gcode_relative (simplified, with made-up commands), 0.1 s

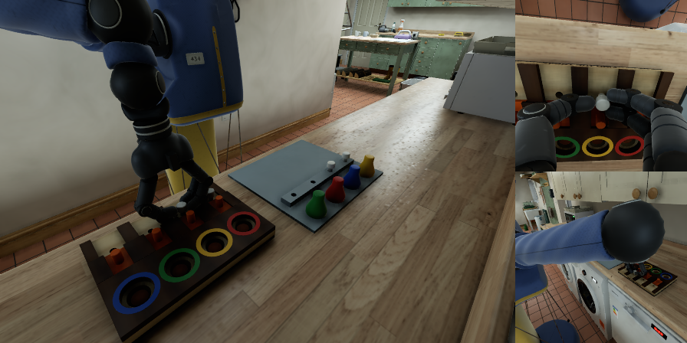R 678 -408 948, 8 7 -99, -5 100 7, 16, tips 0 -21 158, 15 18 160, -15 18 160. Camera 1090 -551 1310, -63 55 -54, 65 76 1

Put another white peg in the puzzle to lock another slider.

G91 G1 X0.2 Y0.6 Z6.7 A0.0 B0.0 C0.0 S28.1
M100 (index) 0.0 1.1 0.0
